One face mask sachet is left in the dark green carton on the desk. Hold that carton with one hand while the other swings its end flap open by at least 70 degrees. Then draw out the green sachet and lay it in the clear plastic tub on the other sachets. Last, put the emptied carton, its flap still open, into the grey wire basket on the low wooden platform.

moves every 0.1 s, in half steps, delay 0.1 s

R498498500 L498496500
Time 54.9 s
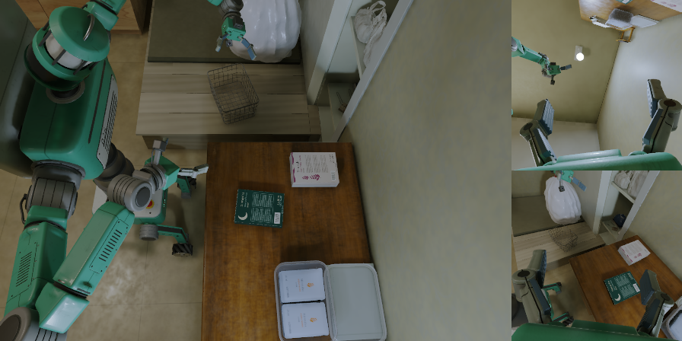C565 R467723365547550573583503444116e402700250 L499745475512507401590542514116e422697548

B498505495
B495515483
R496496502 B492526472
B491528470
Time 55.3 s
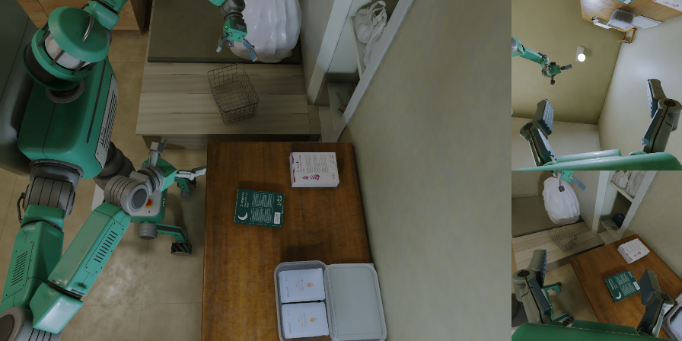C565 R463723364550549571581504441116e393700254 L500744472508508401590542510116e426697551

B494519481
hold
hold
hold
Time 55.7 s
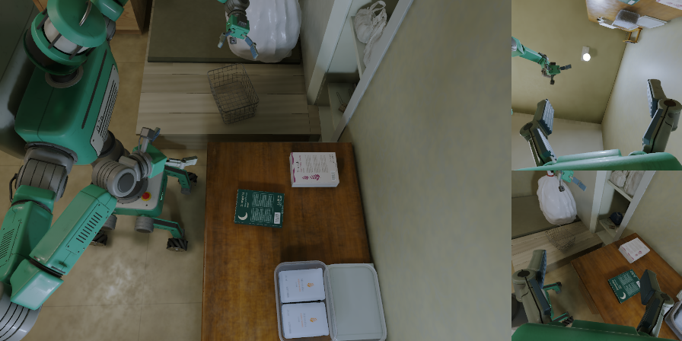C565 R461722370552551569579502438116e387700259 L501746478505506400590542507116e430697555

hold
hold
L498500506
hold
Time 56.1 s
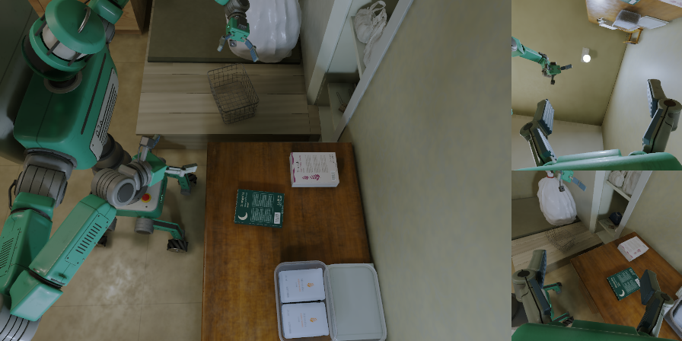C565 R460723366552550569579503438116e387700258 L501745474505507400590542507116e430697554

hold
hold
hold
R528532496498512502460 L484514474504498484460
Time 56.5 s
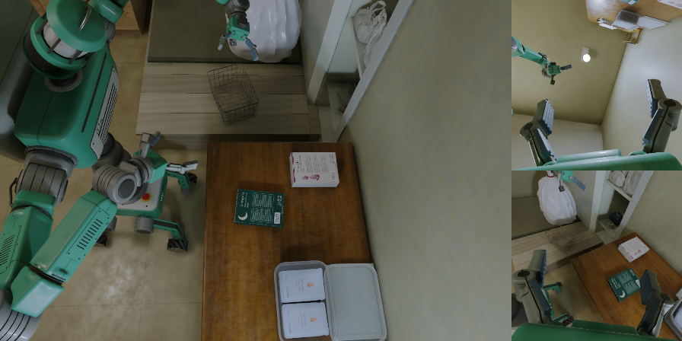C565 R460723368552550569579503438116e387700259 L501745475505507400590542507116e430697554

R556566491498526504460 L469530448508496468460
R570584491498532506460 L461540436510496462460
R570582489496532504460e572490527 L461540438510496462500
R572584489496532504500 L461540438510496462500
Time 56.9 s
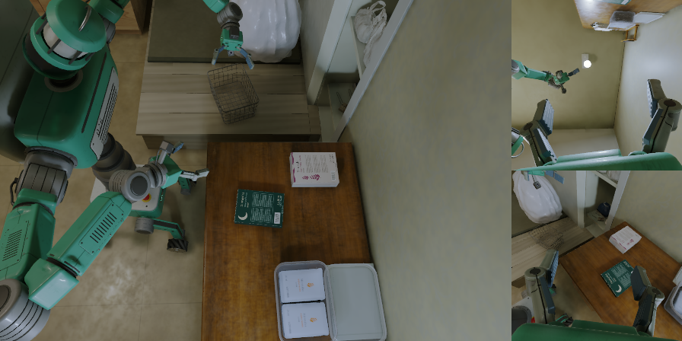C565 R473738366563553557565504424077e397695263 L494753463510511401598518511104e429701556

R572584489496534504500 L461540438510496462460
R572582489498534504500 L461540440510496462481
R570582491498534504500 L461540440510496460500
R570582489496534504500 L461540438510496460500
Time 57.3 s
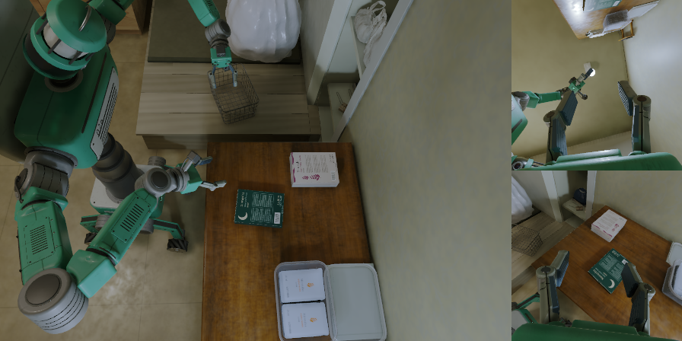C565 R489756364572557540546504411075e415700269 L487761451516514402598490515060e431710559

R570582489496532504500 L461540438510496462500
R572582489496532504500 L461540438510496462500
R568578491496532504500 L463538440510496462500
R552562493498526502500 L469530454508498470500
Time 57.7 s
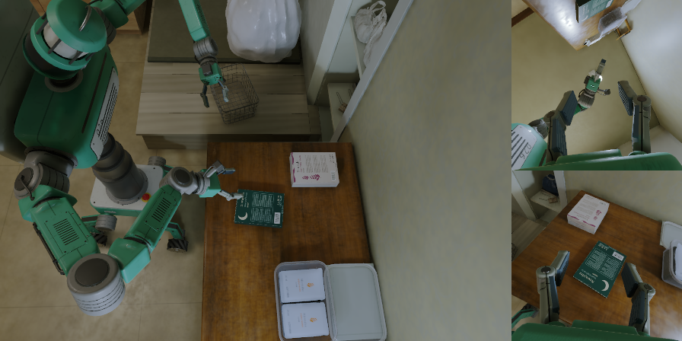C565 R504773362577560521524503403075e431707279 L480770438522515404591463516060e434727560

R536544494498518502500 L478522468506498478500
R526532494498514502500 L480514474504498482500
R526530494498514502500 L482514472504498484500
R526530496498514502500 L484514474504498486500
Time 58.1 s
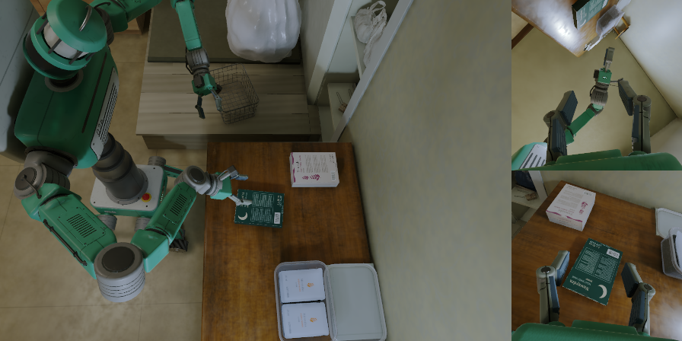C565 R511782361578562511513502401075e438711285 L476774432526515405585449515060e432745560

R526532496498512502500 L482516472502500486500
R526530496500512500500 L482514474502500484500e476600482
R526530496500512500500 L484514474504498484500e476594478
R526530496498512502500 L484514476504498484500e480576478
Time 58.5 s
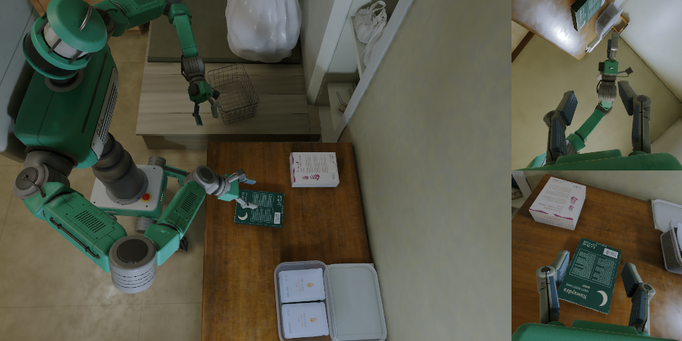C565 R517789361578563504504502400075e443715290 L473778427528515405579440514060e427765557

R528532496498512502500 L482514472504498482500e486566474
R540542494498514502500 L474524460504496476500e482584460
R552554491498516502500 L467534446506496468500e473604444
R558556491500512502500 L463538438508496462500
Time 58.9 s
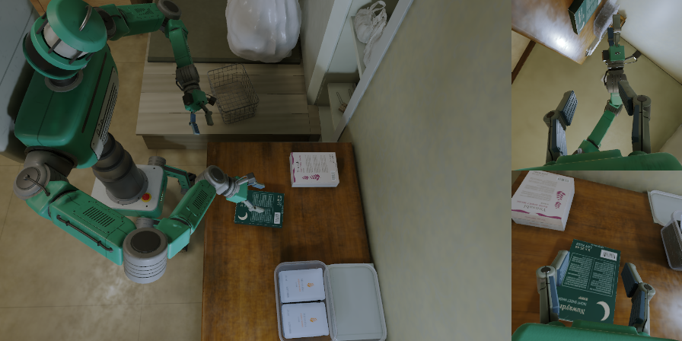C565 R525798360577564495494500400075e449721297 L468784419532513406567427513060e423783549

R556548493500506500500 L463536436510496460500
R552542493 L461538438510496462500
R546538495 L463536442510496464500
R528522496 L476522462506496476500
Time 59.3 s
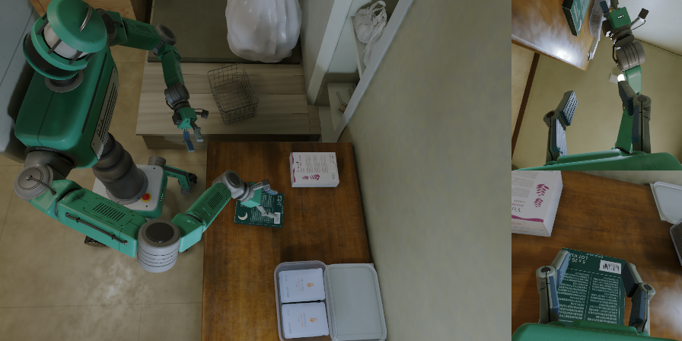C565 R537808358576564493491500400075e453729304 L461792406538509408545411509060e415801535

R508506498
hold
R498496500
hold
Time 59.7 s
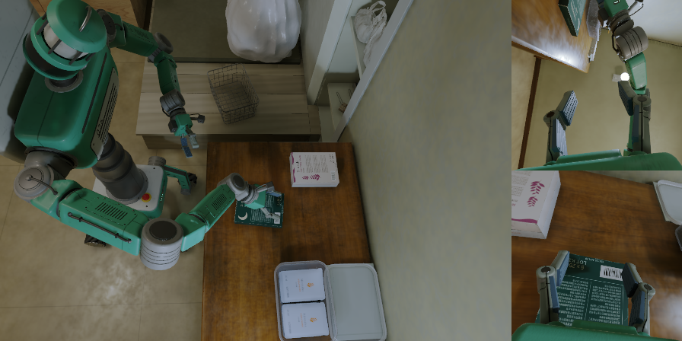C565 R538810358576564493491500400075e454729304 L460793404539509408541409509060e413803533

L498498500
R498494500
R498492500 L496496500
hold
hold
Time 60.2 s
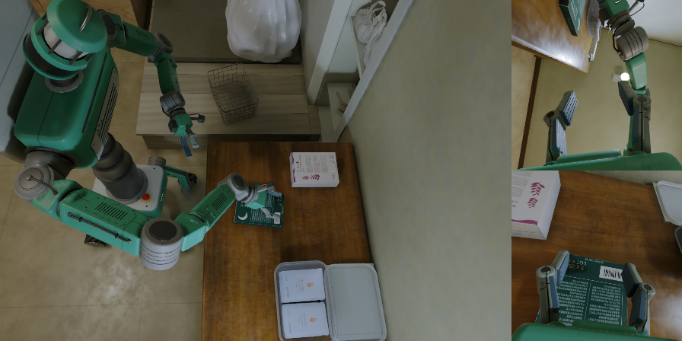C565 R538809358576564493491500400075e453729304 L460793404539509408541409509060e413803533

hold
R520512498500500514500 L484514476504500484500
R544526496502500528500 L469532450508498468500
R552532495504500530500 L461540436510496462500
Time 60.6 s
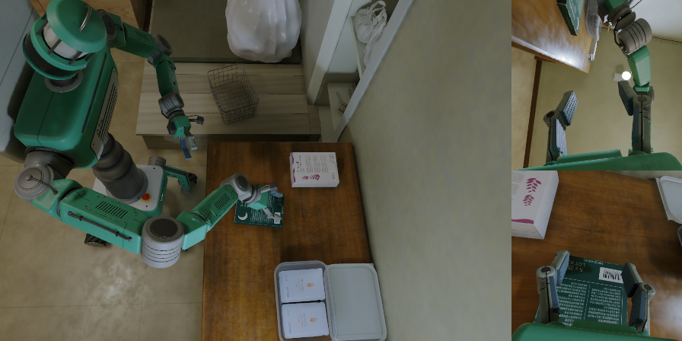C565 R543812358570571493491499400075e455729308 L457796400540507409531405506060e410807528

R542534498504500524500 L461538438510496462500
R524532498502500514500 L459538438508496462500e439546433
R506526500 L463538442508496464500e439538435
R482514504500496504500 L479532456506498476500e461524450
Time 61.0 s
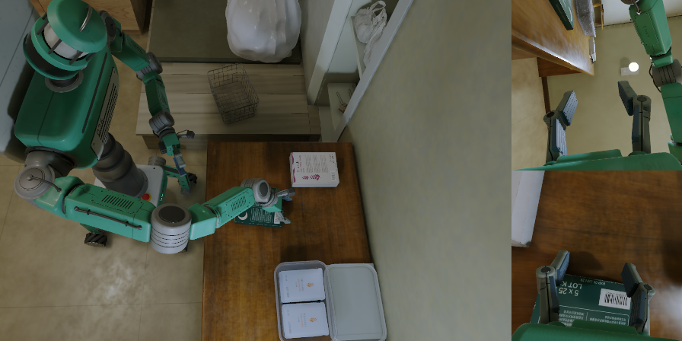C565 R549819357561579495491500400075e458733315 L449805387544501410504400501060e397817514

R464502510500492506500 L498526472
R446500519500486514500 L508526480
R434502523498480522500 L508526482
R426500525498476524500 L508524482
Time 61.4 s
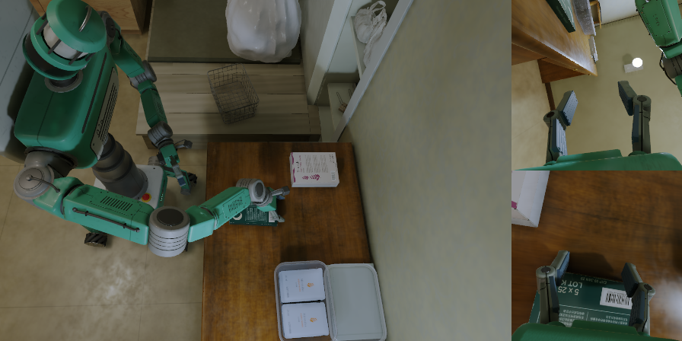C565 R540820360554584500500500400075e457729312 L450811381544500410500400500060e395819508

R420500523498474524500 L508524482
R416498519498472518500 L508524480
R412498517498472510500 L508524480
R414496513500474504500 L508524482
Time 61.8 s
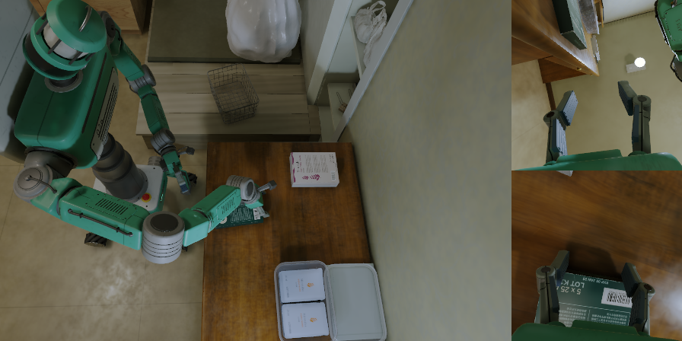C565 R523820364542590508520500402075e454725306 L452817377544500410500400500060e395820504

R416498509500474502500 L508524482
R422498505500476500500 L508524482
R426498503500478500500e480500462 L506522482
R436496501500480500500 L504514490
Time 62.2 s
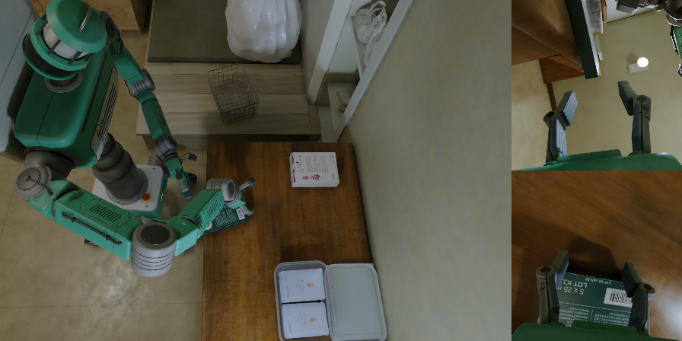C565 R507820366540590515536500407075e449722297 L454822373544500410500400500060e394821499

R446498499500482502500
R468498500
hold
hold
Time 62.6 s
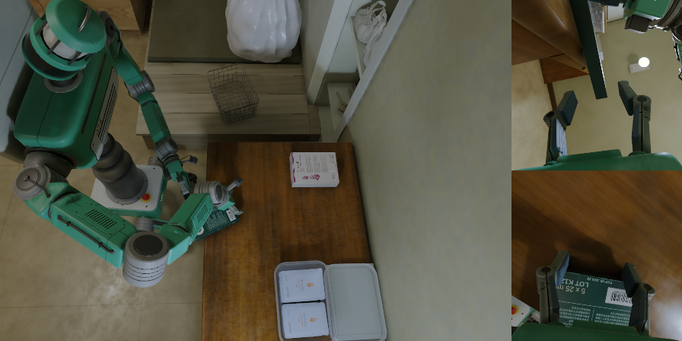C565 R499820365538591519544500410075e447722294 L454823372544500410500400500060e394821498

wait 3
L498496502
R498498504
L498496504
hold
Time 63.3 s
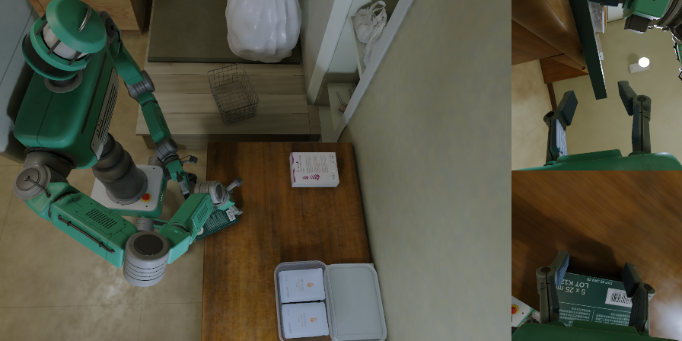C565 R499820365538591519544500410075e447722294 L454823373544500410500400500060e394821498

hold
hold
R500476504504498498500 L502496490
R500454504510498496500 L506498478
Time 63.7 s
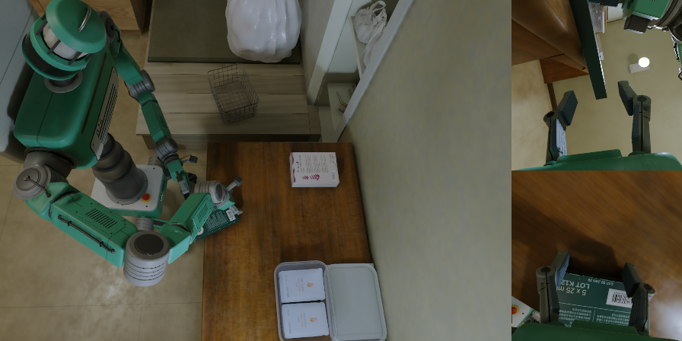C565 R499820366538591519544501410075e447721294 L454823373544500410500400500060e395821498

R482442494518498492500 L510498470
R460444480522496492460 L512498466
R434462469524496492460 L518496458
R420478461524496492460 L521496452
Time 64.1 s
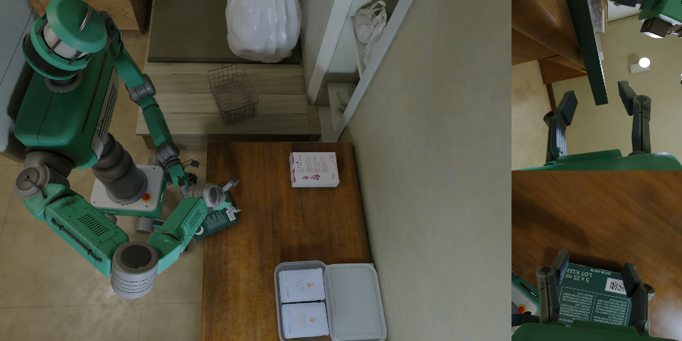C565 R494810363542585531546510412075e436720280 L456823366544500410500400500060e398821490

R409494455524496492500 L525498448
R407498455524496492500 L521498452500500500460
R406500457524496492460 L514496472500500500460
R406500457524496492464 L504496492500500500460
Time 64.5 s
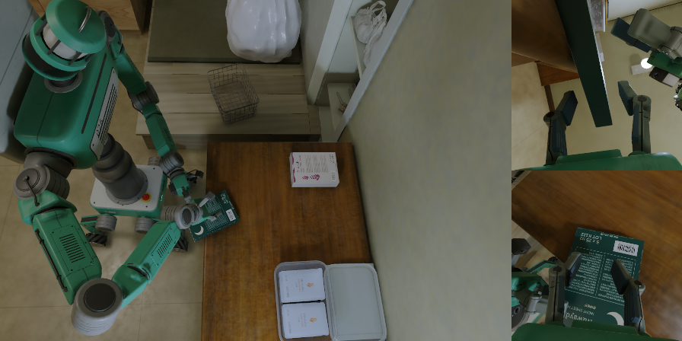C565 R476809353546576546549522416030e412728261 L461823355544500410500400500060e402820481

R406500455522496492500 L500496502500500500461
R414500459522496494500
R446498477514498496500
R480498494
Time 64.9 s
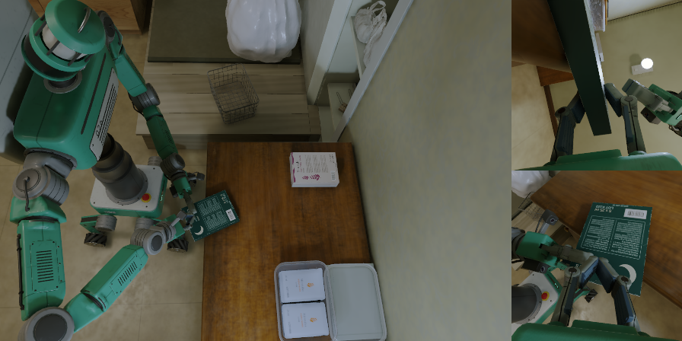C565 R458809344549565559552532421000e386734252 L462823355544500410500400500023e402820481

R498500504500498500500 L500498504500500500492
hold
R500498502
hold
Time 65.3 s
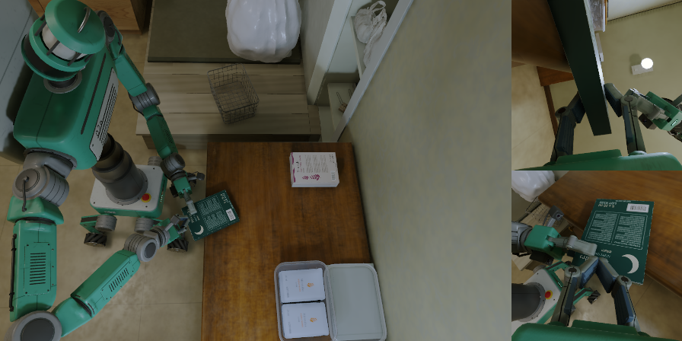C565 R457809344548564560553532422000e386734252 L462823355544500410499400500023e402820481

hold
hold
R500514506
R502528506
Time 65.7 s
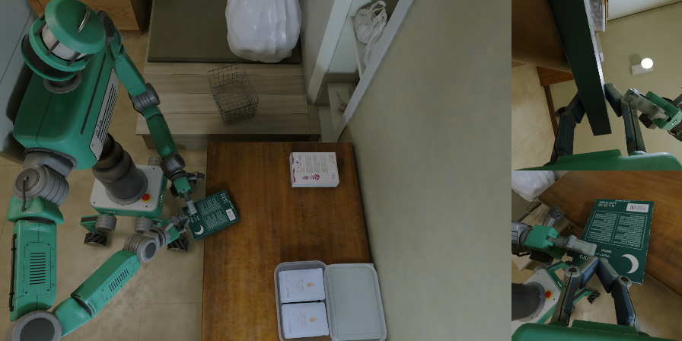C565 R457810344548564559553532422000e387734253 L462823355544500410499400500023e402820481

R500532506
R500524504
R498518504
R498512502
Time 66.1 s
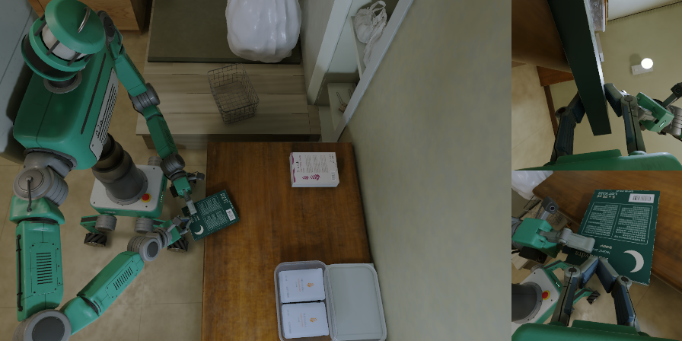C565 R457816345548564560553532422000e390737253 L462823355544500410499400500023e402820481

R496506500
R492502496
R488502494
R486502494
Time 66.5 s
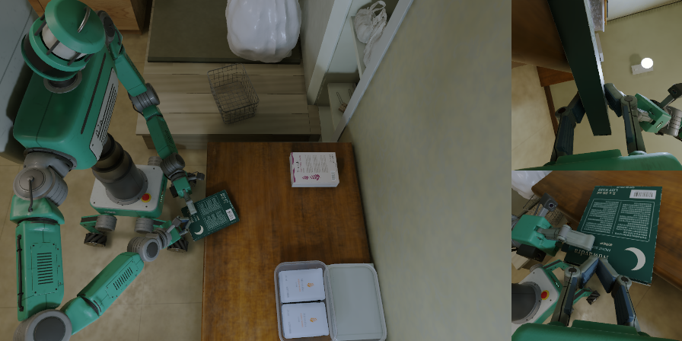C565 R456817344548564560554532422000e389738253 L462823355544500410499400500023e402820481

R484506494
R486510494
R486514494
R490516496
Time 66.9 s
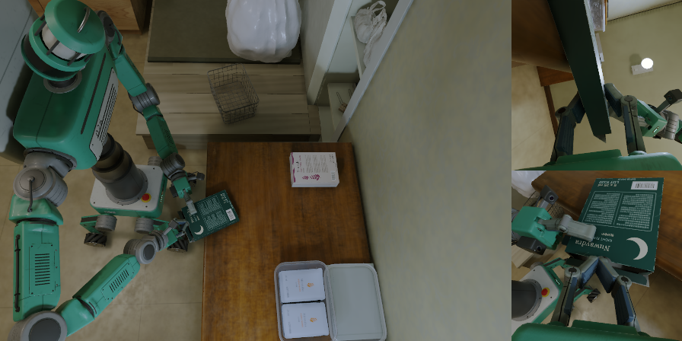C565 R453819343548564560553532422000e386738253 L462823355544500410500400500023e402820481

R494520500
R494518502
R480502492
R462482482
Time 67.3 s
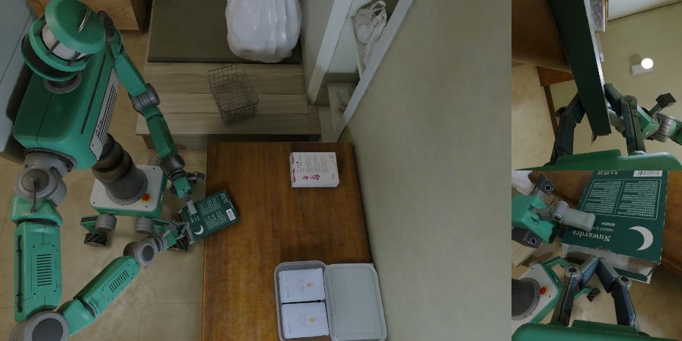C565 R451823342548564560553532422000e385740253 L462823355544500410500400500023e402820481

R460464480
R468456488
R482468498
hold
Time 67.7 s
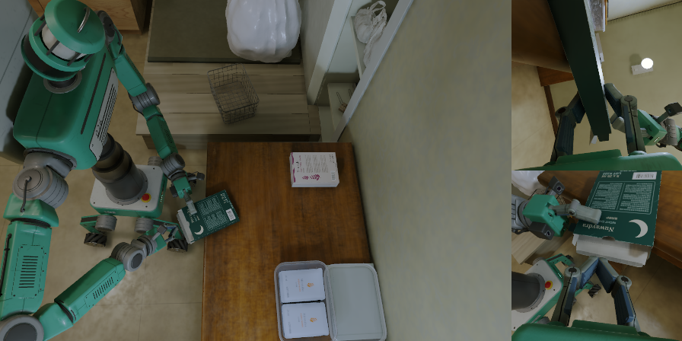C565 R445816338549564559553532422000e372737251 L462823355544500410500400500023e402820481

hold
hold
hold
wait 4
R498498504494492490500 L496478500
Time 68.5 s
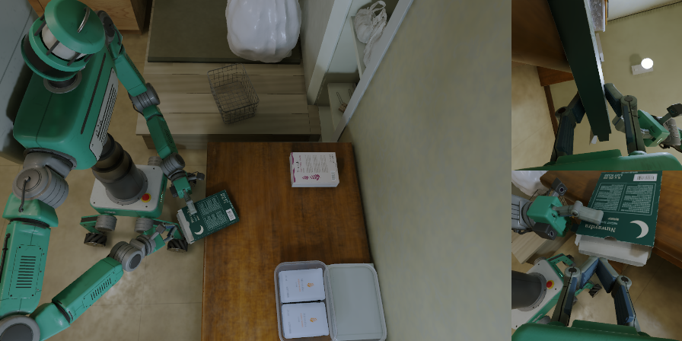C565 R445816338548564560553532422000e372737251 L462823355544500410499400500023e402820481

R498498504490484478500 L496458500
R498498502488480472500 L494444500
R498496500490480470500 L494446500
R498496500490480470500 L502446502
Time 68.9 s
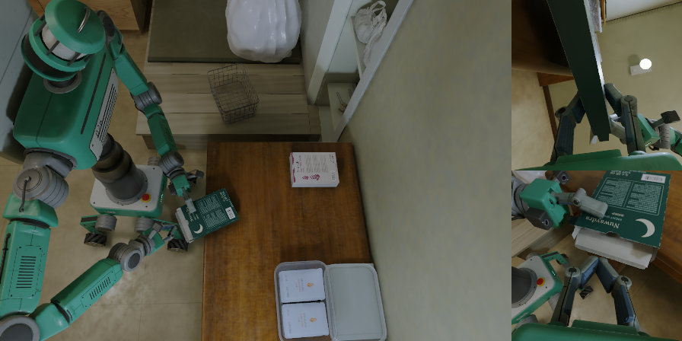C565 R445816338551561561565518427000e371738251 L461815355544500410500400500023e406819482

R502494502488480470500 L508450506500498498500
R516486508488482470500 L520458514500496496500
R530478514488484468500 L530466518502494496500
R540474518488484468500 L538472522502494496500
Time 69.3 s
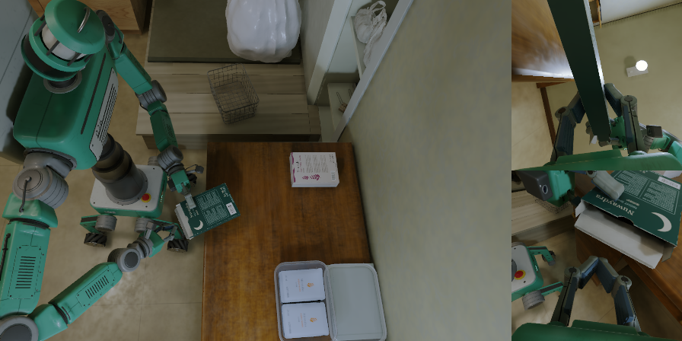C565 R447814339555555563577497436000e373738251 L464806356546500411498400499023e411818484

R542470518488484468500 L538474522502494496500e518494504
R544466516488484468500 L538476524502492494500e516494504
R542466516488486466540 L538476524504492494500e518492504
R542466516488486466540 L540478524504492494500e522490504
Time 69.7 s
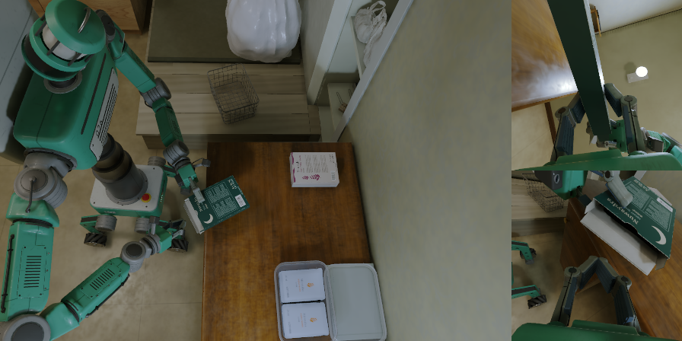C565 R456809342559547565580474446000e379739252 L472802361550500413495400497023e415816486

R540466516486488466540 L540476522502492494500
R540466516486488466540 L540476522502492494500
R540466518486488466540 L538476524502492496500
R542468518486490466500 L538478524504494496500
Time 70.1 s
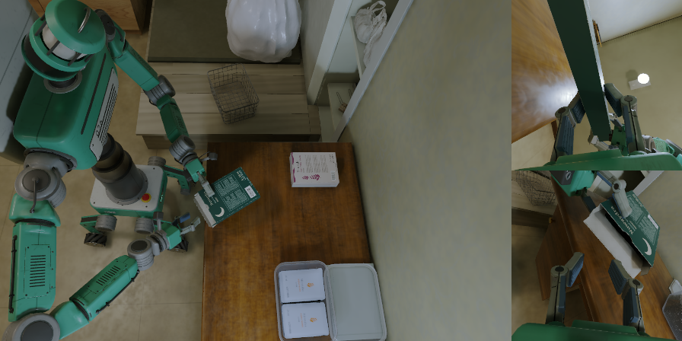C565 R465803345563539567576450457048e384740252 L481797365555500416492400494023e420814487

R544468518486492466500 L538478524504494496500
R542468520486492466500 L540476524504492494500
R542468520484492466500e538500508 L538476522502492494500
R544468520484492464500e542498510 L538476522502492494500
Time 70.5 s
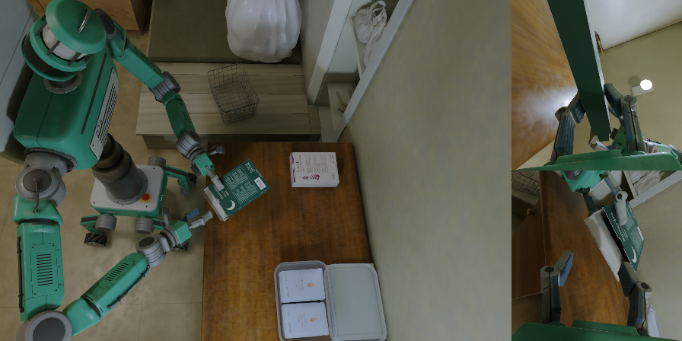C565 R474798348567530568563429468066e392741254 L490793369559501419489401491023e425811489

R546468521484494464500 L538478524502492496500
R548470521484496466500 L540478524504492496500
R548470523484496466500 L540476524504494494500e522488504
R552468525484496464500 L538476524502494494500e520488502
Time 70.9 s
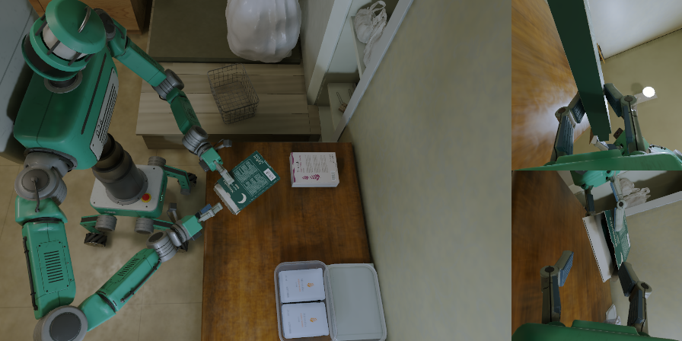C565 R485792351571521568545413480066e401741257 L498789374563501422487402488023e429808491

R550470525484498464500 L534476522504494494500e520488502
R536480522482500466500 L520478512508494490500e520486500
R520490516482500466500 L504484502512498486500e518488500
R510494514482500464500 L492484496514500484500
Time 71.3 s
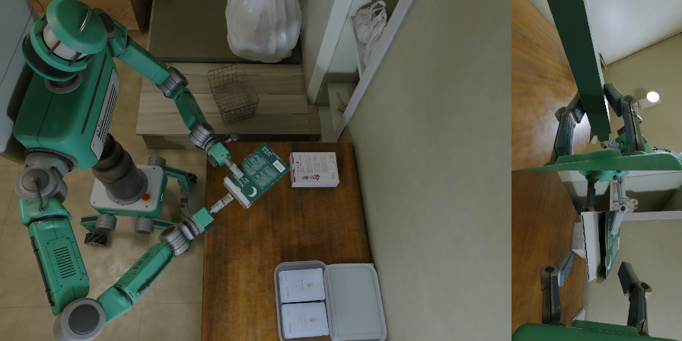C565 R494788356573511567522403493066e410742260 L504785377566500425481403483023e433806492

R510496512484500466500 L490486496514500484500
R506496510490500480500 L492484498514500484500
R502496506496502492500 L494484498514500482500
R498496502 L494484498516500482500
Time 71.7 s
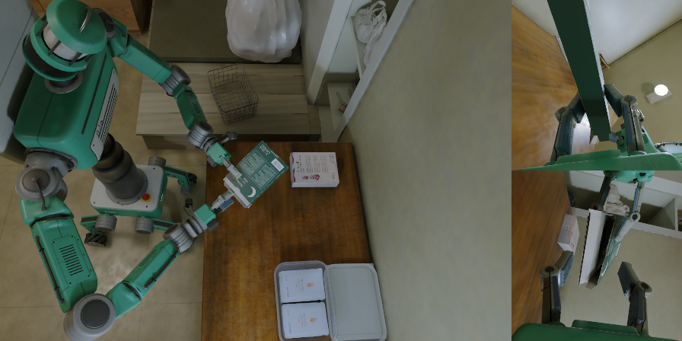C565 R496788358575504566503400502066e413744262 L503783376566500425470408474023e436804493

R496498502500500500500 L494484498516500484500
L492484498514500484500
L492484496512500484500
L494490498508502490500
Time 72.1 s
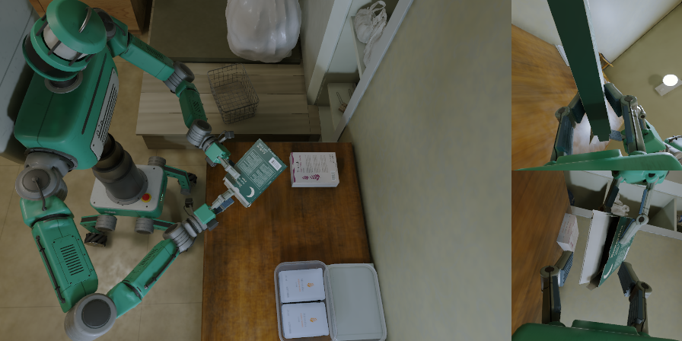C565 R496788358575503566502400502066e412744262 L502780375566500425460416464023e439801494

hold
hold
hold
hold
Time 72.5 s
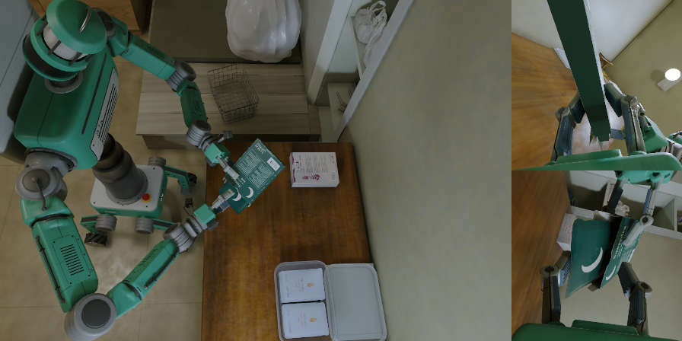C565 R496788358575503566503400502066e412744262 L502780375566500424457418462023e440800494

hold
R498494502
hold
hold
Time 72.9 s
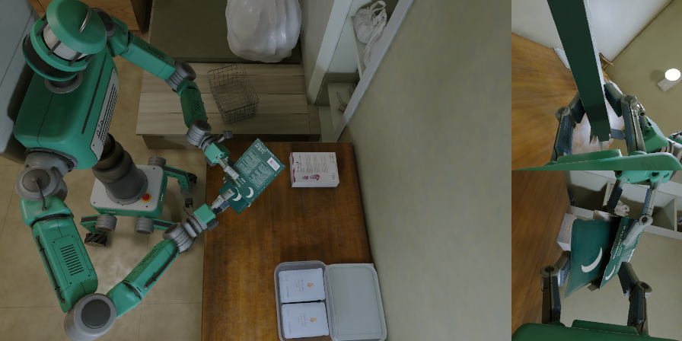C565 R496787358575503566503400502066e412744262 L502780375566500424457418462023e440800494

hold
R498496502500500500460
R498496502500500500460
R498496502500500500460
R498496502500500500460
R498496502500500500462
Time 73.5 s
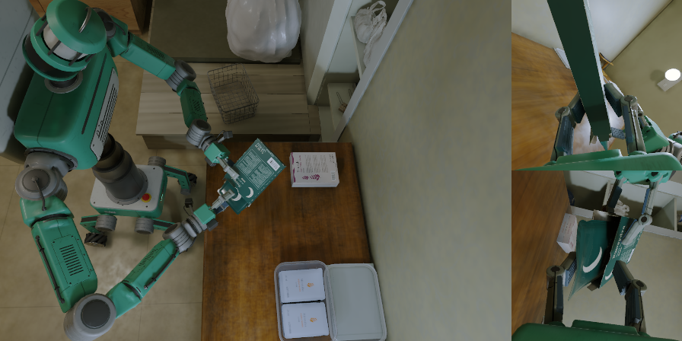C565 R496787358575504566503400502025e412744262 L502780375566500424457418462023e440800494

hold
hold
hold
R500498504
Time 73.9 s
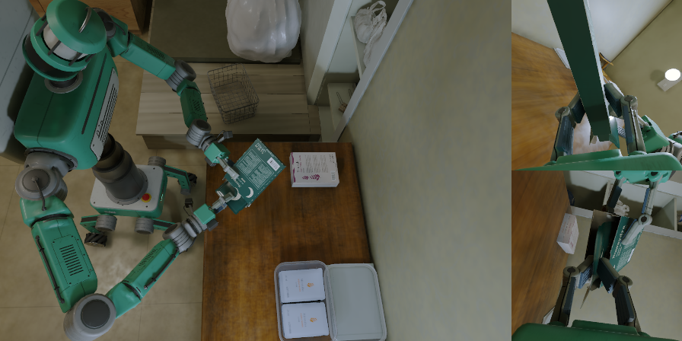C565 R496787358575504566503400502002e412744262 L502780375566500424457418462023e440800494

R498500504
R498500502
R498502502
hold
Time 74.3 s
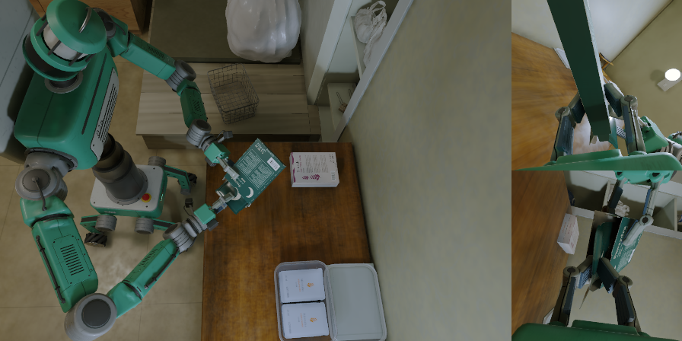C565 R496788358575503566503400502002e413744262 L502780375566500424457418462023e440800494

R498500502
R498500502 L498496502
hold
R496496500 L500492502
